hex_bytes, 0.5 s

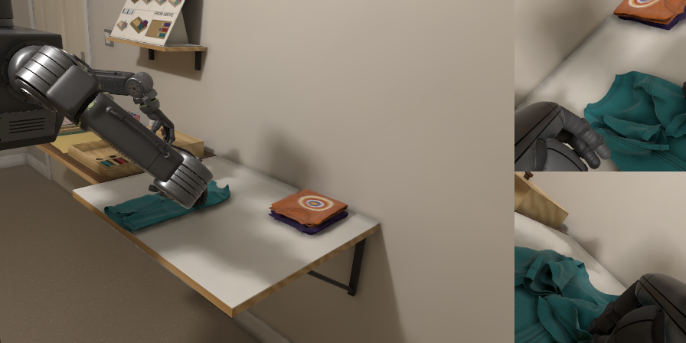R -164 576 1224, 7 90 43, 33 -42 84, 0, tips 13 36 105, 18 44 106, 3 40 106, -10 38 102, -24 40 92. L -287 431 1333, -13 96 -26, -84 -24 -48, 27, tips 13 -20 104, 17 -59 105, 3 -59 105, -10 -59 102, -23 -60 91. Base. Camera 1385, 2 35 94, 100 -7 0

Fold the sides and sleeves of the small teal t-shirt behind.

7CB8916FF86988A6D5FFF800800800800800800800800800800800800800800800800800800800800800AC0800800800800800800800800800800800800800800800800800800
